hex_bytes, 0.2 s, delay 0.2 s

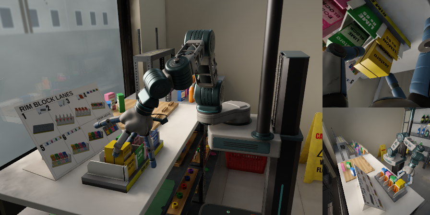R -143 391 776, -48 86 17, -35 -1 -94, 72, tips 0 -45 157, 118 0 143, 0 45 157, -118 0 144. Base. Camera 1395, -1 31 95, 100 4 0

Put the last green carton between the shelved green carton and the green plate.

7E48017CB8008008008D58008008008008008008008008007F28007FA800800800
